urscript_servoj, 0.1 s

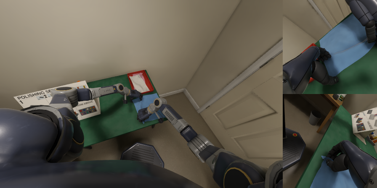R joints 11 26 -60 66 60 -73 -84, 349 53 14, 0 1 -100, -46 89 0, 0, tips 15 43 122, 20 58 124, 4 58 124, -13 55 121, -28 57 109. L joints 45 60 -114 63 -68 29 116, 508 149 21, 1 -3 -100, -48 88 -4, 68, tips 15 -5 124, 21 -88 125, 4 -88 125, -13 -89 122, -27 -89 109. Torso joints 689. Base. Head 12 56. Camera 103 16 758, 55 12 -83, 21 -98 0
servoj([0.1882, 0.4498, -1.0444, 1.1465, 1.0483, -1.2692, -1.4716]) # right
rq_move(255) # right
set_thumb([0.015, 0.043, 0.122]) # right
set_index([0.020, 0.058, 0.124]) # right
set_middle([0.004, 0.058, 0.124]) # right
set_ring([-0.013, 0.055, 0.121]) # right
set_little([-0.028, 0.057, 0.109]) # right
servoj([0.7852, 1.0386, -1.9946, 1.0963, -1.1806, 0.5029, 2.0300]) # left
rq_move(74) # left
set_thumb([0.015, -0.005, 0.124]) # left
set_index([0.021, -0.088, 0.125]) # left
set_middle([0.004, -0.088, 0.125]) # left
set_ring([-0.013, -0.089, 0.122]) # left
set_little([-0.027, -0.089, 0.109]) # left
set_torso([0.689])
set_base([0.000, 0.000, 0.0000])
set_head([0.2103, 0.9770])

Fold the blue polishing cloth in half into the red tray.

servoj([0.1855, 0.4490, -1.0457, 1.1430, 1.0478, -1.2668, -1.4729]) # right
set_thumb([0.017, 0.056, 0.116]) # right
set_index([0.020, 0.050, 0.121]) # right
set_middle([0.004, 0.055, 0.123]) # right
set_little([-0.028, 0.056, 0.109]) # right
servoj([0.7963, 1.0449, -2.0290, 1.1275, -1.2005, 0.4347, 2.1022]) # left
rq_move(73) # left
set_middle([0.004, -0.089, 0.125]) # left
set_little([-0.028, -0.090, 0.109]) # left
set_base([0.000, 0.000, -0.0001])
